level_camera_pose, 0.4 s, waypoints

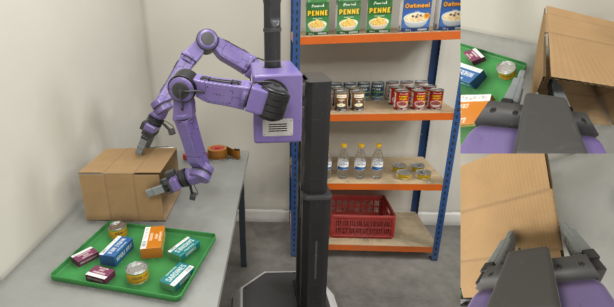R -401 557 1614, -48 88 -2, 11 8 99, 94. L -326 637 1364, -93 34 10, 11 0 99, 50. Base. Camera 777, -2 35 94, 100 4 0
R400639653452588498511508599094 L419659591407534510511500599050 B500500500

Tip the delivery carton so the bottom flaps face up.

R400640654453588499512507599094 L416660591407534511512501599000 B500500499
